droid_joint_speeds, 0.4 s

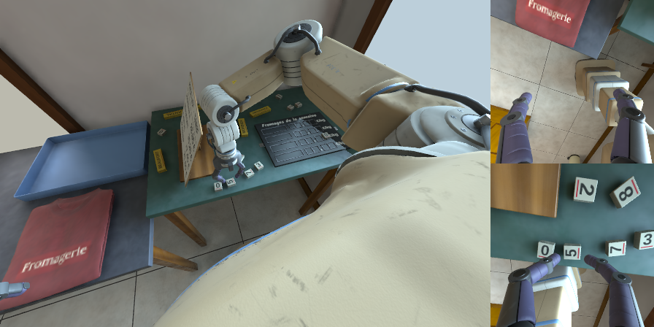R joints 94 26 -113 106 -68 -4 -83, 354 -210 905, 1 -1 -100, -30 -95 1, 38, tips 0 -27 146, 0 27 147. L joints -34 136 58 133 -71 33 -97, 286 293 1126, 0 0 -100, 0 -100 0, 126, tips 0 75 146, 0 -74 147. Torso joints 571. Base. Head -40 54. Camera 74 -47 1431, 45 -38 -81, -64 -77 0

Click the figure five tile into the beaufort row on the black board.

[-0.12, -0.02, -0.05, -0.08, 0.08, -0.10, -0.06, 0.70, 0.000, 0.000, 0.000, 0.000, 0.000, 0.000, 0.00, 0.00, 0.00, 0.00, 0.00, 0.00, 0.00, 0.00, 0.000, 0.000, 0.000, 0.000, 0.000, 0.000, 0.000, 0.000, 0.000, 0.000, 0.00, 0.00]
